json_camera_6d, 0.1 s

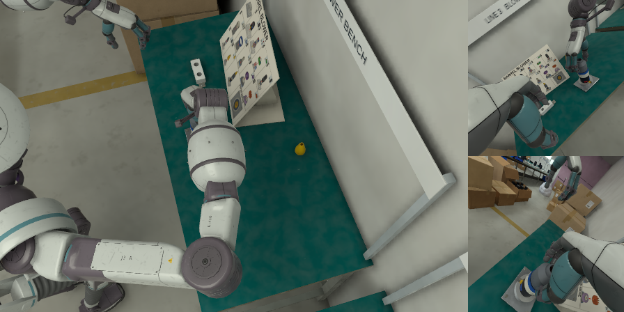R -124 -129 1393, 3 45 89, -41 -81 42, 62, tips 21 17 153, 30 99 155, 6 99 155. L -346 -369 1395, 1 46 89, -100 4 0, 69, tips 22 -13 154, 30 -103 155, 6 -103 155. Base. Camera 1340, -2 -46 -89
{"right": {"position": [-0.124, -0.129, 1.393], "rotation": [-0.913, 0.376, -0.158, -0.407, -0.812, 0.418], "gripper": 0.062, "thumb": [0.021, 0.017, 0.153], "index": [0.030, 0.099, 0.155], "middle": [0.006, 0.099, 0.155]}, "left": {"position": [-0.346, -0.369, 1.395], "rotation": [0.036, 0.887, -0.461, -0.999, 0.039, -0.004], "gripper": 0.069, "thumb": [0.022, -0.013, 0.154], "index": [0.030, -0.103, 0.155], "middle": [0.006, -0.103, 0.155]}, "base": [0.000, 0.000, 0.000]}

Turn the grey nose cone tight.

{"right": {"position": [-0.123, -0.127, 1.394], "rotation": [-0.718, 0.628, -0.300, -0.696, -0.637, 0.332], "gripper": 0.062, "thumb": [0.021, 0.017, 0.153], "index": [0.030, 0.099, 0.154], "middle": [0.006, 0.099, 0.154]}, "left": {"position": [-0.346, -0.369, 1.395], "rotation": [0.036, 0.886, -0.462, -0.999, 0.038, -0.004], "gripper": 0.070, "thumb": [0.022, -0.013, 0.154], "index": [0.030, -0.103, 0.155], "middle": [0.006, -0.103, 0.155]}, "base": [0.000, 0.000, 0.000]}
